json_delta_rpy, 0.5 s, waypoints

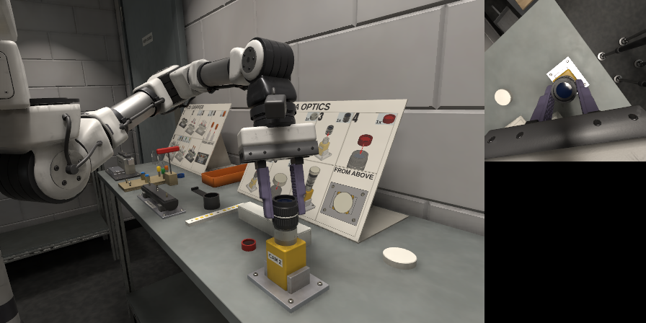R 522 -252 124, -13 -27 -95, -91 42 0, 37. Base. Camera 249 -555 289, 55 81 -22, 82 -57 -6

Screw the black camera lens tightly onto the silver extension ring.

{"arm": {"position": {"x": 1.0, "y": -1.2, "z": -2.0}, "rotation": {"roll": -0.2, "pitch": 0.0, "yaw": -13.5}, "grip": 0.24}, "base": {"forward": -0.1, "left": 0.0, "turn_left": 0.0}}
